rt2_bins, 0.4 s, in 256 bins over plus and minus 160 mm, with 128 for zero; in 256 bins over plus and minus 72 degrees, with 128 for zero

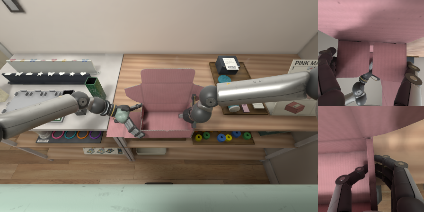R 507 -155 894, 44 0 -90, 1 -100 0, 8, tips 0 -11 141, 23 14 145, 0 14 145, -23 15 145. L 479 79 910, -4 -87 -49, 100 -5 1, 126, tips 0 89 136, 23 -85 139, 0 -86 139, -23 -88 138. Base. Head 0 56. Camera 126 1 1563, 56 0 -83, 0 -100 0

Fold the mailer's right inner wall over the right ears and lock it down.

0 127 124 132 128 127 128 255 128 137 123 128 123 126 128 123 126 128 123 126 128 128 128 128 128 128 0 128 128 128 128 128 128 128 129 128 128 127 127 128 128 128 128 128
